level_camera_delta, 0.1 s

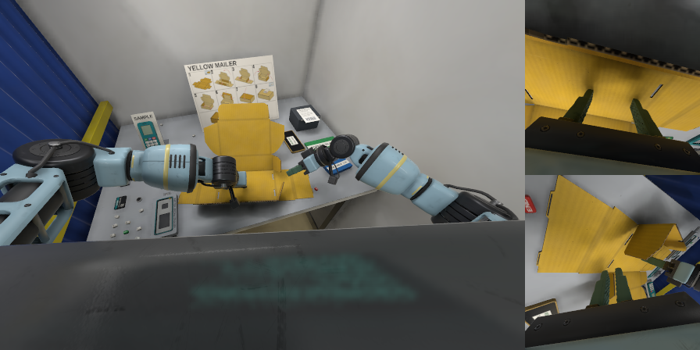R 109 517 413, -66 74 12, -56 -38 -74, 12. L -112 569 384, -2 92 39, -100 0 -6, 67. Base. Camera 1436, 0 79 61, 100 0 0

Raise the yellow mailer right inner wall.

R511497501486513487530 L500510499499500500501
